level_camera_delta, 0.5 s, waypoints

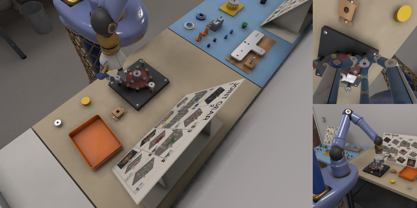R -141 593 439, -2 100 -2, -68 0 73, 20, tips 0 -19 146, 15 8 146, -16 9 146. Base. Camera 1517, 3 88 47, 100 -3 0

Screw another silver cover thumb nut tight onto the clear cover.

R499499500499533499486t500503499i496498498m504498498 B500500500
